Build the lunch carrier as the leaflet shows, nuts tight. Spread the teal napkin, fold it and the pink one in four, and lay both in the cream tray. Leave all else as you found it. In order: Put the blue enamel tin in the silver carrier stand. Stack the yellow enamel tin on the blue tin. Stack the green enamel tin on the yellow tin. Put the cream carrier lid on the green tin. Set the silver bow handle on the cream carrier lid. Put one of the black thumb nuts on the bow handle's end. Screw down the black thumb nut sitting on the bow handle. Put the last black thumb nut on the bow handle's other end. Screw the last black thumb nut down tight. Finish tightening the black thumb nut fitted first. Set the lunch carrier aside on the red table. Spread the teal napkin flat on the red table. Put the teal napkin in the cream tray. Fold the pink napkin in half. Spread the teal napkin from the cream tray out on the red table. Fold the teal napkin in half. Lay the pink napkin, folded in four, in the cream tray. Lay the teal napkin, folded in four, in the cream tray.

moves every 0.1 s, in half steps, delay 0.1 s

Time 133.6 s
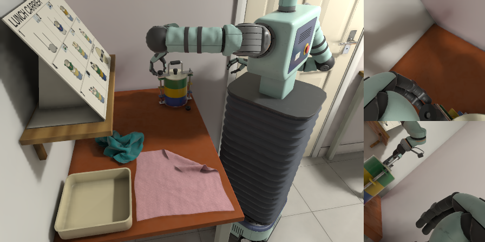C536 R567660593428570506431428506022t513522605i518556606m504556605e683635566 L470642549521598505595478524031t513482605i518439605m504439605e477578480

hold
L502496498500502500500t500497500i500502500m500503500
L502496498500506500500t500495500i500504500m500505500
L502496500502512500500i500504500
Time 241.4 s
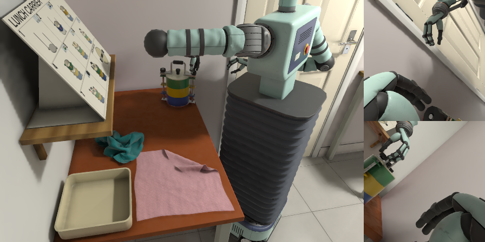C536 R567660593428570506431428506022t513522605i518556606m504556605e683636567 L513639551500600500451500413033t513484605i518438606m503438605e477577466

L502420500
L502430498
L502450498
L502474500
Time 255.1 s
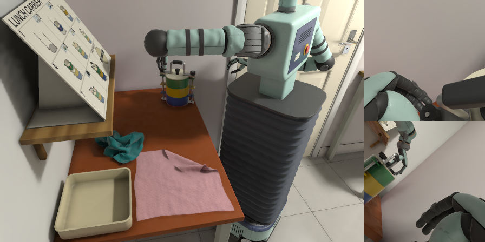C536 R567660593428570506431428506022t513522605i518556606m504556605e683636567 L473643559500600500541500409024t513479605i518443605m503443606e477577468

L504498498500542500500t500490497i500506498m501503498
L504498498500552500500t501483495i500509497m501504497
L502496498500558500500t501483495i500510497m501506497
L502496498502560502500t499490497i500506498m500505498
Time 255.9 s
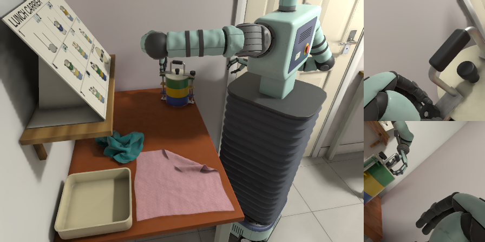C536 R567660593428570506431428506022t513522605i518556606m504556605e682635567 L473643559500600500473500404019t517476604i518444605m503444605e477579468

Lt495487496i500509497m501505498
Lt495486496i500510497m501506498
hold
hold
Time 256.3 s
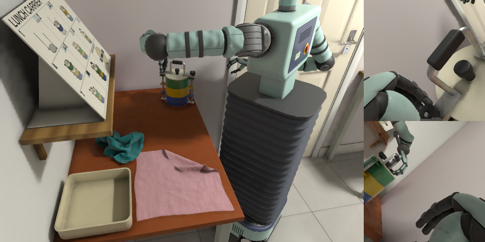C536 R567659593428570506431428506022t513522605i518556606m504556605e683635566 L473643559500600500465500406019t516476604i518444605m503444605e477581469

hold
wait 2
Lt494486496
hold
hold
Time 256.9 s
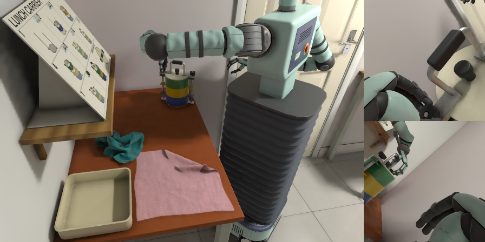C536 R567659593428570506431428506022t513522605i518556606m504556605e683635566 L473643559500600500465500406019t515476604i518445605m503444605e477581469

L500494500500512500500
L500494500500528500500
L500496500500546502500
L500496500500558502500
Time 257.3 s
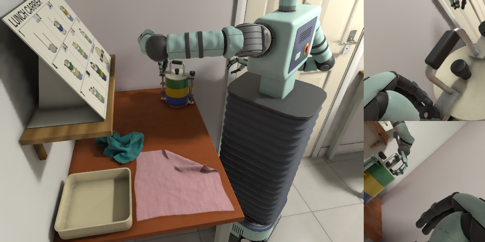C536 R567659593428570506431428506022t513522605i518556606m504556605e683635566 L473643559500600500452500412019t515476605i518445605m503444605e477582471

L500496498502552500500
L502496498502538500500
L502494498500520500500
L502494498498508500500
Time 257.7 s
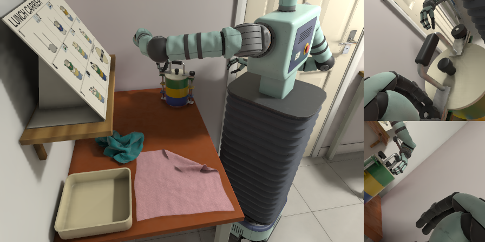C536 R567660593428570506431428506022t513522605i518556606m504556605e682635567 L473643559500600501426501433019t515476605i518445605m503444605e477586477

hold
Lt494486495
Lt495490496i500506498m501505498
Lt498497499i500502499m500502499
Lt500501500i500499500m500499500
Lt500501500i500499500m500499500
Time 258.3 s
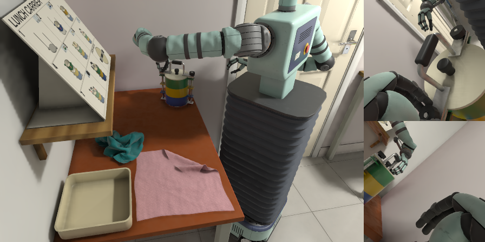C536 R567659593428570506431428506022t513522605i518556606m504556605e683635566 L473643559500600500425500434020t514477604i518444605m503443605e477586479

Lt500502500i500498500m500498500
Lt500502500i500498500m500498500
Lt500506500i500495500m500495500
Lt499505500
Lm501498500
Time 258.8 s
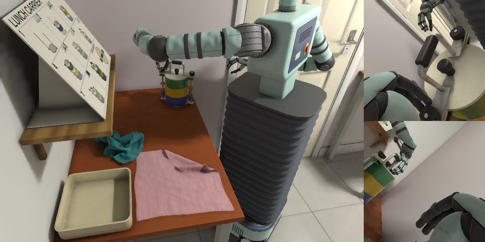C536 R567659593428570506431428506022t513522605i518556606m504556605e682635566 L473642559500600500425500434026t515479605i518441605m503440606e477586479

Lt498502500
hold
L502496500
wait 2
L502492498
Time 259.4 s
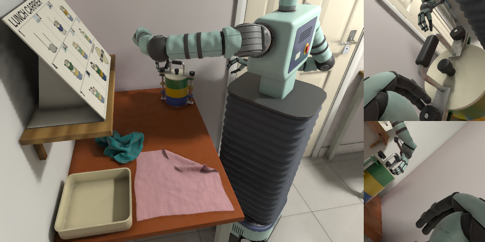C536 R567659593428570506431428506022t513522605i518556606m504556605e682635566 L473642559500600500425500434033t513483605i518438605m504438606e477586479

L502476498
L502458498
L502434500
L502420500
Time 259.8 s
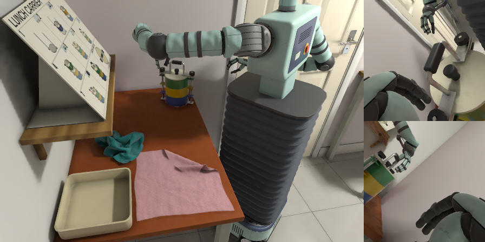C536 R567659593428570506431428506022t513522605i518556606m504556605e682635566 L473636559500600500425500434033t513484605i518438605m504438606e477584478

L502430498e498460496
L502450500
L502474500
L502490498
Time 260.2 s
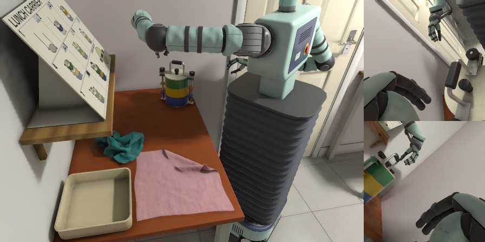C536 R567659593428570506431428506022t513522605i518556606m504556605e683635567 L473623559500600500425500434033t513484605i518438605m504438606e477576477

hold
hold
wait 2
L502498500
L502500502
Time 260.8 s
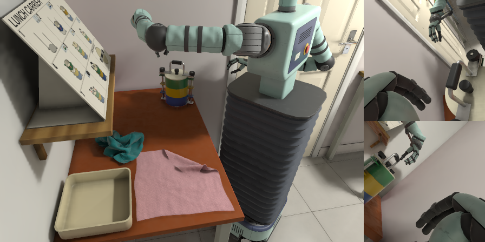C536 R567659593428570506431428506022t513522605i518556606m504556605e683635567 L473623559500600500425500434033t513484605i518438605m504438606e476575477

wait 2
L502496498
hold
L502498498500496500500
L502500498500490500500
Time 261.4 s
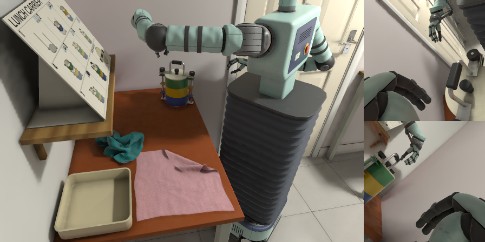C536 R567659593428570506431428506022t513522605i518556606m504556605e683635567 L473623559500600500425500434033t513484605i518438605m504438606e477576478

L502502500500480500500
L502504500502472500500
L500504498500466500500
L502504500500464500500
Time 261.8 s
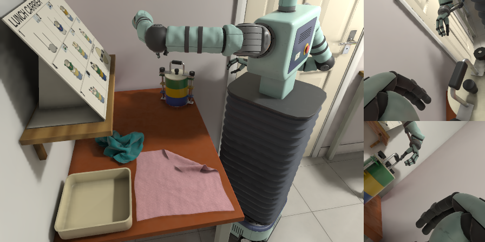C536 R567659593428570506431428506022t513522605i518556606m504556605e683635567 L473624559500600500432500426033t513484605i518438605m504438606e476575474

L502504500500464500500
L502506500500462500500
L500506500502462500500e501480480
L500506500502464502500
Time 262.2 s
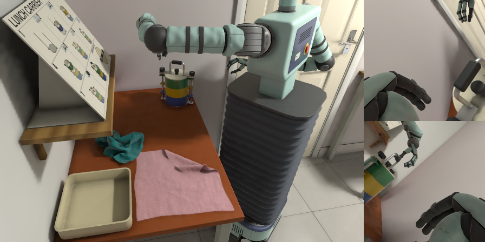C536 R567659593428570506431428506022t513522605i518556606m504556605e683635567 L473626559500600500459500409033t513484605i518438605m504438606e477574469

L502506500500464500500
L502504500500462500500
L502504500500462500500
L502506500500464500500
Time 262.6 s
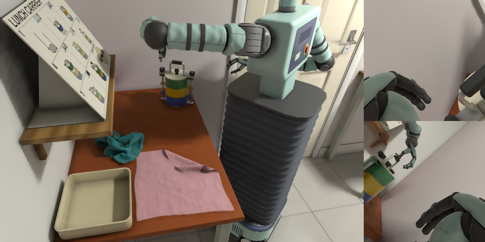C536 R567659593428570506431428506022t513522605i518556606m504556605e683635567 L473628560500600500486500401033t513484605i518438605m504438606e477569466

L500506500500464500500
L500506500500462500500
L502504500500462500500
L504504499500466500500
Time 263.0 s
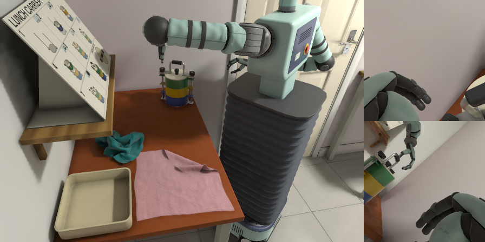C536 R567660593428570506431428506022t513522605i518556606m504556605e683635567 L473630560500600500514500401033t513484605i518438605m504438606e477566466

L502502500500472500500
L500502500500478500500
L502500500500486500500
hold
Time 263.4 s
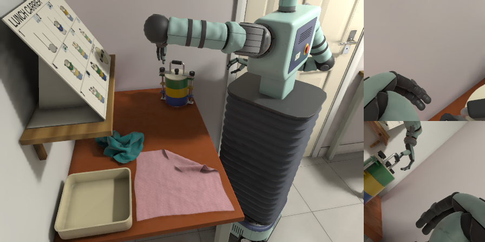C536 R567660593428570506431428506022t513522605i518556606m504556605e683635567 L473631560500600500535500406033t513484605i518438605m504438606e477565468

L502496498
hold
hold
L502514498
L502532498
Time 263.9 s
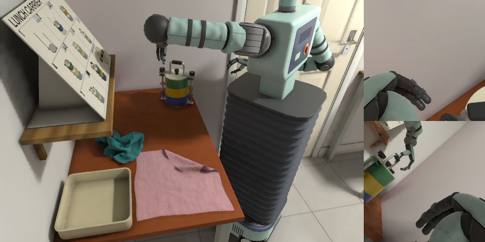C536 R567660593428570506431428506022t513522605i518556606m504556605e683635567 L473632560500600500537500407033t513484605i518438605m504438606e477565468

L502536498
L500534498
L500528498
L502522498
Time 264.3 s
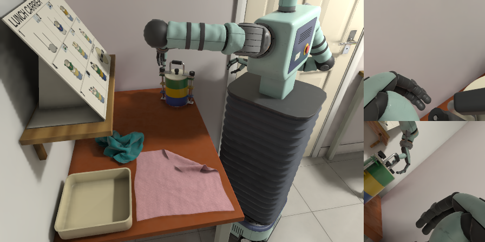C536 R567660593428570506431428506022t513522605i518556606m504556605e683635567 L473638560500600500537500407033t513484605i518438605m504438606e477570469

L504510499
hold
hold
hold
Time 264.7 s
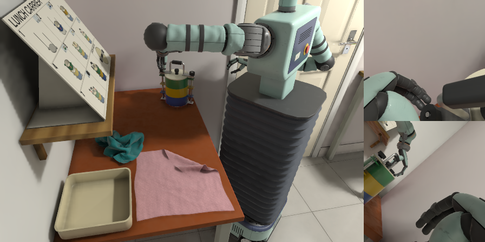C536 R567659593428570506431428506022t513522605i518556606m504556605e683635567 L473643560500600500537500407033t513484605i518438605m504438606e477572469

L502498498500504502500t500494500i500503501m500506500
L502498498500508502500
L502496498498512500500i500504500
L502496498498518500500t500495500i500506500m500506500
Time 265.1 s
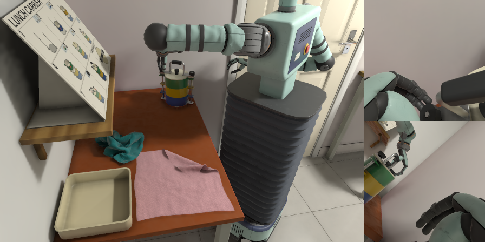C536 R567660593428570506431428506022t513522605i518556606m504556605e683635567 L473643560500600500533500406026t513480605i518440606m504442606e477572469

L502496500500528500500t500501500i500506500m500501500
L502496498500540500500i500503500
L502496498500550500500t500493498i500503499m500503498
L502496498500554500500t500486497i499505498m500505498
